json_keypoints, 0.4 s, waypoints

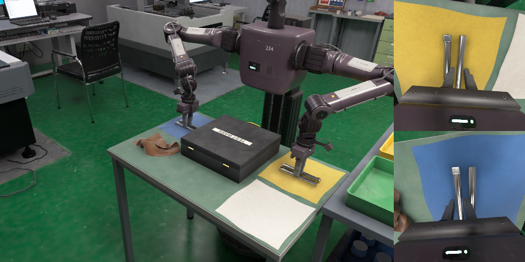R 338 -261 31, 5 0 -100, -100 -1 -5, 23. L 319 335 32, 8 0 -100, 100 1 8, 23. Base. Camera 1373 769 797, -64 -60 -48, -69 73 1
{"right": {"points": [332.4, -261.4, 151.0, 359.6, -261.1, 32.2, 316.9, -261.6, 30.1]}, "left": {"points": [308.9, 335.1, 151.4, 340.3, 335.4, 33.6, 297.8, 334.8, 30.0]}, "base": [0.0, 0.0, 0.000]}

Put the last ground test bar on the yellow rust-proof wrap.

{"right": {"points": [331.4, -261.4, 159.7, 370.5, -260.6, 40.4, 296.7, -261.6, 39.1]}, "left": {"points": [309.1, 335.7, 160.0, 350.8, 335.8, 41.7, 277.2, 334.8, 38.6]}, "base": [-0.2, 0.0, 0.000]}
